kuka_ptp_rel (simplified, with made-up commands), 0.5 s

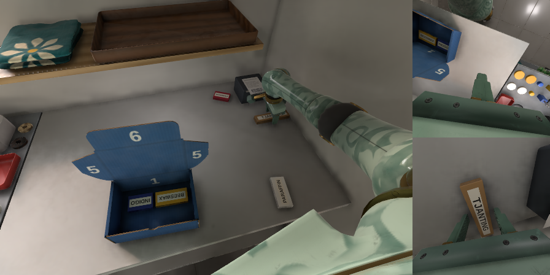R joints 50 40 -36 42 61 -83 123, 536 -561 23, 7 -28 -96, 96 -24 14, 56. L joints 54 52 -35 112 128 -137 90, 452 283 255, 4 -15 -99, 13 98 -15, 0. Torso joints 332. Base. Camera 135 -36 622, 55 -29 -78, -47 -88 0

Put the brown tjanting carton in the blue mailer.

R: PTP_REL {A1 0.35, A2 -0.22, A3 -0.03, A4 -0.84, A5 -0.13, A6 0.36, A7 -0.57}
R: GRIP(52.2)
L: PTP_REL {A1 0.01, A2 -0.03, A3 0.00, A4 -0.06, A5 -0.01, A6 -0.01, A7 -0.02}
L: GRIP(0.3)
